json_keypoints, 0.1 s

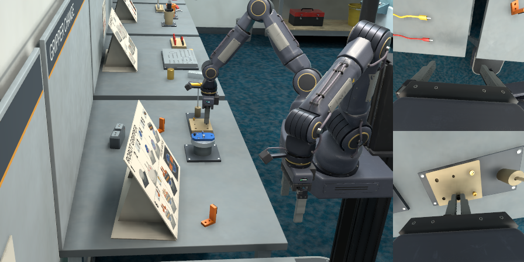R 419 -378 41, 1 0 -100, -14 -99 0, 8. L 321 502 207, 0 0 -100, 0 -100 0, 110. Base. Camera 714 1537 921, -12 -89 -43, -99 11 5
{"right": {"points": [418.0, -378.3, 160.8, 420.7, -364.2, 40.8, 416.8, -392.2, 40.8]}, "left": {"points": [321.3, 501.5, 327.0, 321.1, 436.5, 207.0, 321.1, 566.5, 207.1]}, "base": [0.0, 0.0, 0.000]}

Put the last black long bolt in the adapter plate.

{"right": {"points": [418.1, -378.6, 165.5, 420.2, -368.4, 45.5, 417.4, -388.5, 45.5]}, "left": {"points": [321.4, 501.6, 327.0, 321.0, 436.6, 207.0, 321.0, 566.6, 207.1]}, "base": [-0.1, 0.0, 0.000]}
